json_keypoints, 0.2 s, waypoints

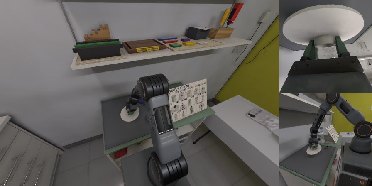R 494 62 98, -5 39 -92, -100 -6 3, 55. Base. Camera 18 139 744, 69 -25 -68, -33 -94 0
{"arm": {"points": [500.3, 15.8, 208.1, 531.9, 64.7, 96.6, 456.8, 59.8, 98.5]}, "base": [0.0, 0.0, 0.000]}

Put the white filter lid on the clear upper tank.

{"arm": {"points": [514.1, 7.6, 229.1, 531.1, 54.3, 115.1, 467.1, 39.4, 118.4]}}
